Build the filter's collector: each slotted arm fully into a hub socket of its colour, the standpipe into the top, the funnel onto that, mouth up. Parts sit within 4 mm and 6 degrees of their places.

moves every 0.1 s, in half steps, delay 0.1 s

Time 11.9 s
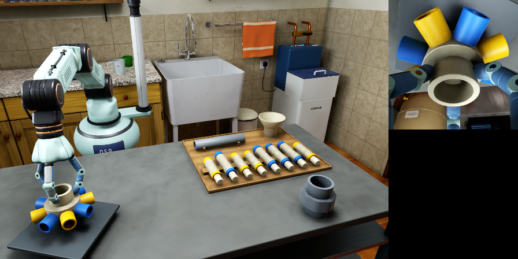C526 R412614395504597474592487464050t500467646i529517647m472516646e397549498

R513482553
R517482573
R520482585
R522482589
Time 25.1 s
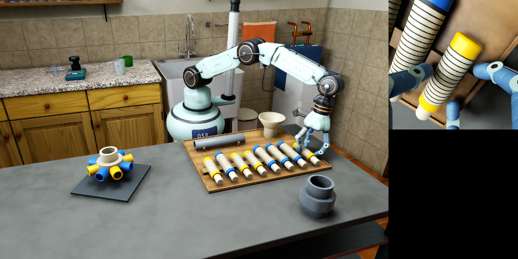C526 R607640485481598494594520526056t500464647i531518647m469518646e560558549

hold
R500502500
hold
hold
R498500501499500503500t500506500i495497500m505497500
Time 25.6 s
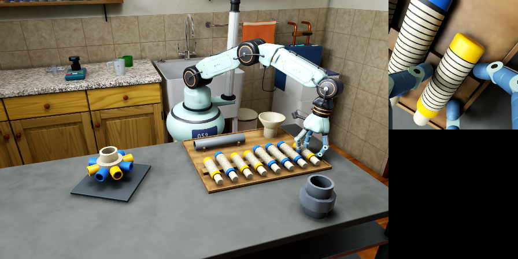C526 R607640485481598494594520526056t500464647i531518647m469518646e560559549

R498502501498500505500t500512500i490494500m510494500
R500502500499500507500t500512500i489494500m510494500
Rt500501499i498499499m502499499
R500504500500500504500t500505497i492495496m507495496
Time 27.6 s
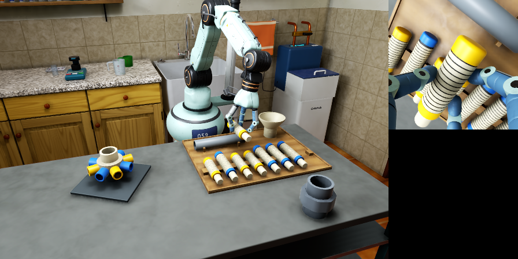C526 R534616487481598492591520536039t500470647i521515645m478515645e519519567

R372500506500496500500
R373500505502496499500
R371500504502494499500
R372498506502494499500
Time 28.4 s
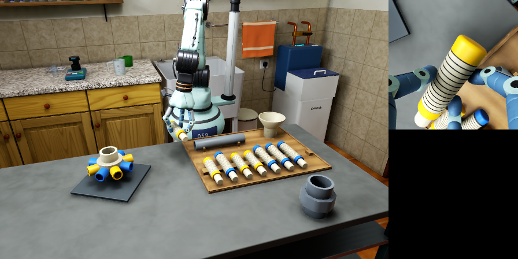C526 R476616489485599492589517543039t500470647i521515645m478515645e500516570

R373500504499494498500
R372500506499494498500
R372500506502496499500
R371500504502496499500
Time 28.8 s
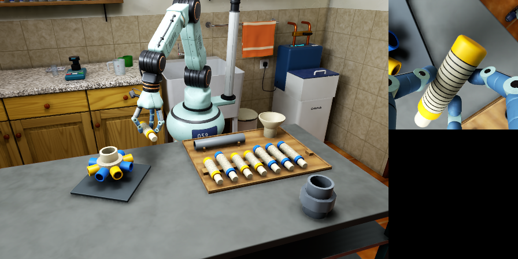C526 R448616489487599492587515547039t500470647i521515645m478515645e489519566

R373500504500494500500
R371500504500494500500
R377502504502496499500
R392508504500496500500
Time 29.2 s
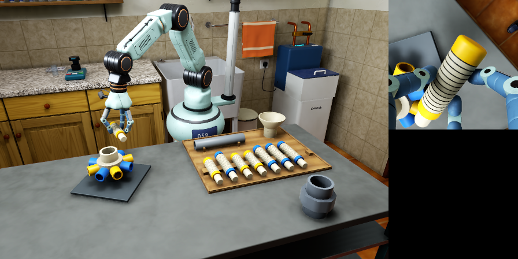C526 R420616490489599493586513550039t500470647i521515645m478515645e475526561

R414516503500496500500
R446524502
R474528501
R491518500
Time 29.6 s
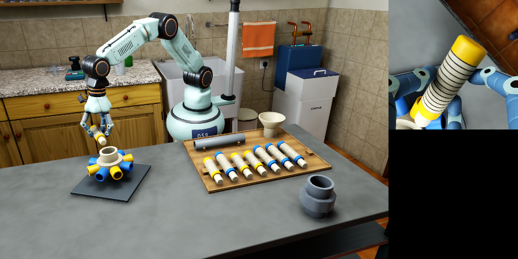C526 R406621490490599493585512552039t500470647i521515645m478515645e467533558

hold
hold
R503500501
hold
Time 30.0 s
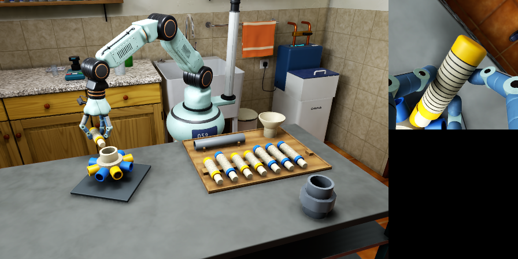C526 R406622491489599493585513552039t500470647i521515645m478515645e466533558

R500502500
R499510498
R497520499
R497530499
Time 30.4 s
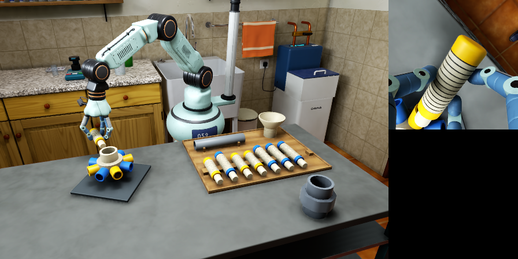C526 R406624490489599493585513552039t500470647i521515645m478515645e466534557

R499532498498500501500
R502528495
R503520492
R504510489
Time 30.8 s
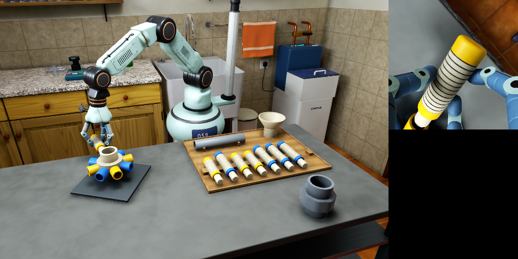C526 R406630489489599492585513552039t500470647i521515645m478515645e465536556

R506504489
R508500488
R510500487
R512500482
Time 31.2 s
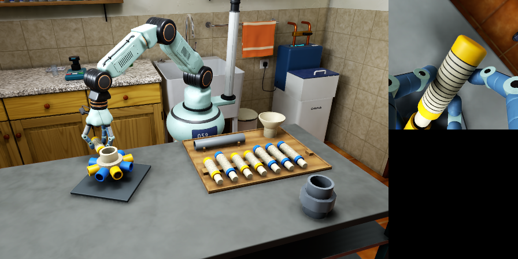C526 R408631487489599492585513552038t500470647i521515645m479515645e466536554

R513500475
R518500470
R518500472
R516498476t500514495m507491496
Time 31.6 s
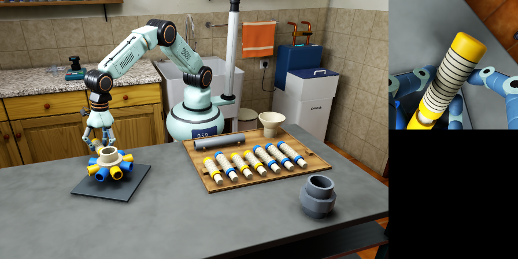C526 R410631483489599493585513551036t500470647i520514644m481515644e466538552

R513500481
hold
hold
hold
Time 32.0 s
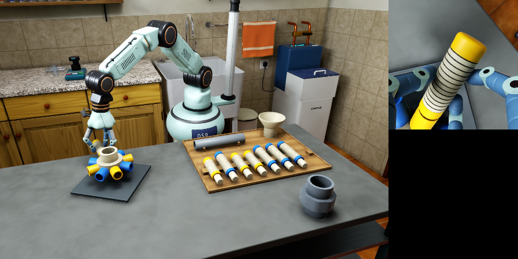C526 R411631481489599493585513551036t500470647i520514644m481515644e467539551

R507500490i490492496m507490496
R508500488
R510500487
R510500489
hold
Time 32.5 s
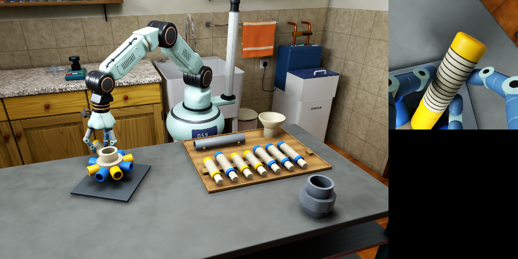C526 R411631480489599493585513551036t500470647i520514645m481515644e467539551

hold
R503500497t500511496i492494496m506493497
R500500500t500504499i497498499m502497499
R502500499501500502500t500499500i501500500m499500500
R502498499t500497500i503501500m498501500
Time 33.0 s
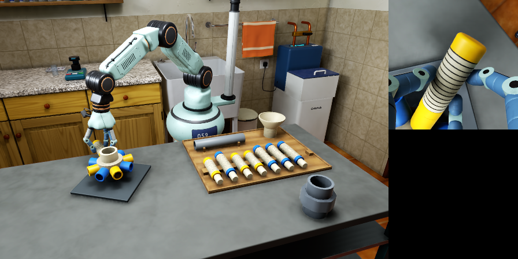C526 R412631480488599493585514551038t500468647i520515645m480515645e467539551

R503486501t500495500i505502500m496502500
R504470500t500494499i510504501m490504501
R510454502t500497499m490503501
R521450502i506502501m493501501
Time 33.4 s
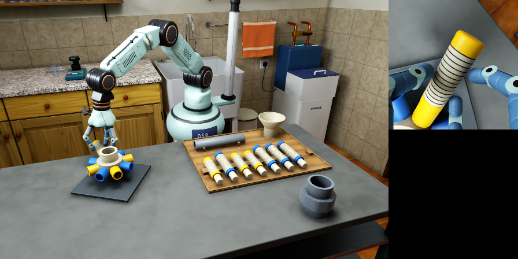C526 R412626480488599493585514551050t500463647i527517645m475518645e468536553

R546468501500502500500t500501500m496500501
R576488499i501500501
R607498499500504500500i501500501
R626498499500506500500
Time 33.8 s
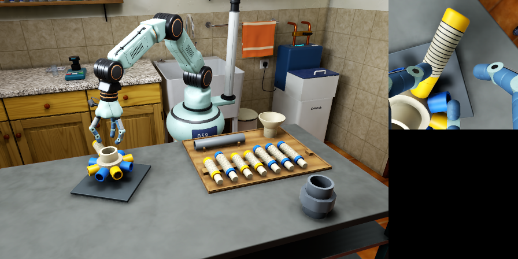C526 R425620481488599493586514550056t500463646i531518646m469518646e478529556

R633498500500506500500
R631500499500506500500
R633502499500506500500
R633500499500504500500
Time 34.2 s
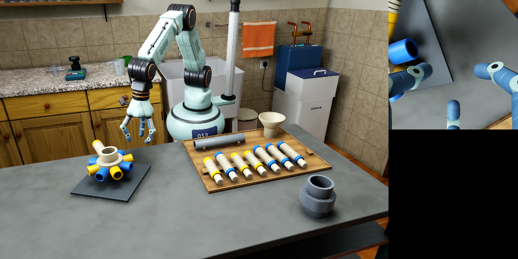C526 R454620481486599493588516545057t500463646i531518647m469518646e492522561

R633500499500504500500
R633500500500506500500
R631500499500506500500
R634500498500506500500
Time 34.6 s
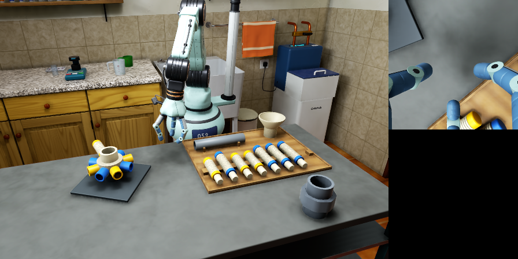C526 R483620481485599493589517542057t500463646i531518647m469518646e503520563

R634502498500506500500
R633502499500506500500
R633504499500504500500
R631508499500504500500
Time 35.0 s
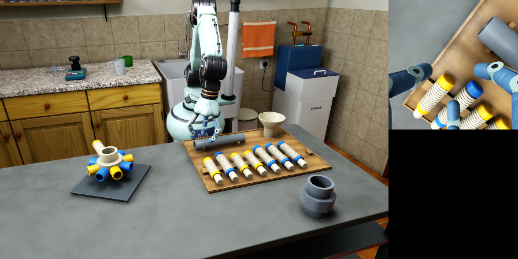C526 R513621481483598493591518538057t500463646i531518647m469518646e514521562

R630512497500506500500
R632514497500506500500
R634514498499506498500
R633514499499506498500
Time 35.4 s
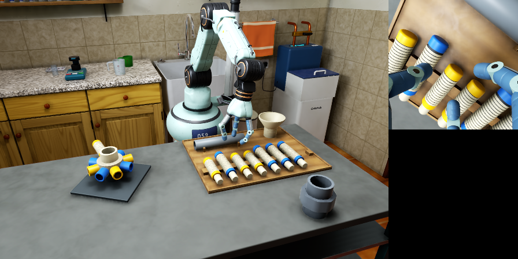C526 R546623481482598494592519533057t500463646i531518647m469518646e526526558

R633516499498504501500
R630516497498504501500
R630514497500506500500
R626514497500506500500
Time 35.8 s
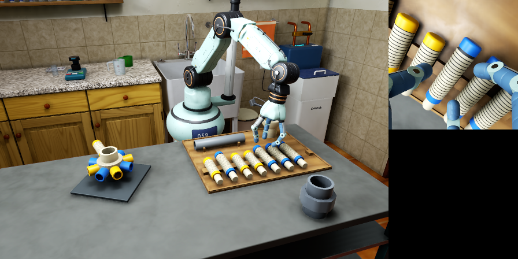C526 R572626482481598494593520530057t500463646i531518647m469518646e541537553

R613516498
R589514498499502498500
R556508499499502498500
R526504499
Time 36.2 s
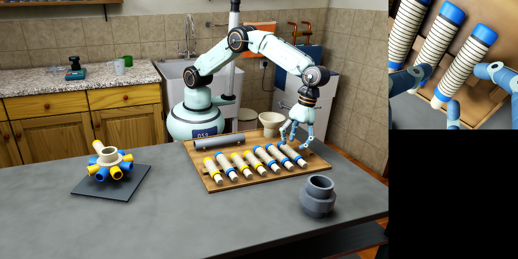C526 R595629482480598494594520527057t500463646i531518647m469518646e553549550

R508502499
hold
hold
hold
R498510501
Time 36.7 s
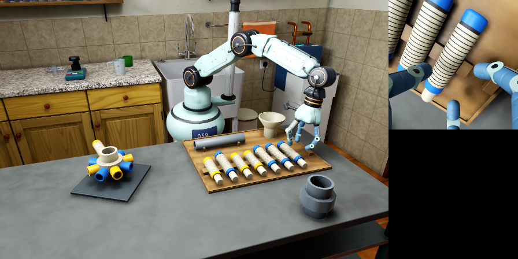C526 R596630482481598494594520527057t500463646i531518647m469518646e553550550

R496522500500502500500
R493532499
R490536498
R492532497
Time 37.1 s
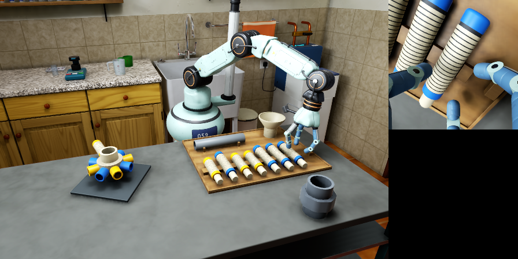C526 R595636481481598494594520526057t500463646i531518647m469518646e553551549

R493528499
R496518500
R497510499
R500504500
